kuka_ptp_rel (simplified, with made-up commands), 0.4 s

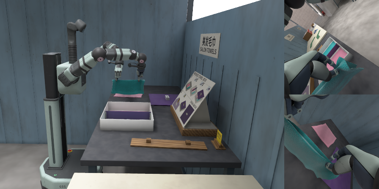R joints 131 17 43 64 17 -69 -89, 566 -86 1012, -1 -1 -100, 0 100 -1, 0, tips 13 35 102, 13 52 104, 5 38 53, -9 36 47. L joints 134 15 72 98 31 -36 -68, 403 -91 1013, 0 0 -100, -1 100 0, 0, tips 14 -30 103, 16 -46 104, 5 -38 53, -9 -36 47. Torso joints 611. Base. Camera 552 -1693 1329, 3 97 -26, 100 -2 3

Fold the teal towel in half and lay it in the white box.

R: PTP_REL {A1 -0.09, A2 0.18, A3 -0.10, A4 -0.08, A5 -0.09, A6 -0.13, A7 -0.13}
L: PTP_REL {A1 -0.06, A2 -0.41, A3 -0.01, A4 -0.38, A5 0.02, A6 -0.07, A7 0.03}
SET_base({forward 1.0, left -33.3, turn_left 0.00})
